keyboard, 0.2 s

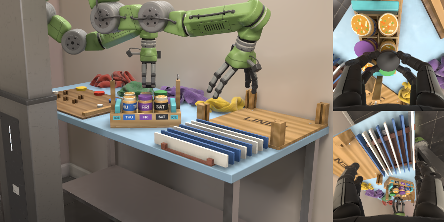R 210 311 1347, -16 94 31, -89 0 -46, 126, tips 18 -74 147, 18 74 147, -18 74 147, -18 -74 147. L -73 374 1737, -1 100 1, -3 -1 100, 35, tips 19 24 146, 18 -26 146, -18 -27 146, -18 26 146. Base. Camera 532, 0 27 96, 100 0 0

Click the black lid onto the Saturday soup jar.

L> d27 f1 s32 x15
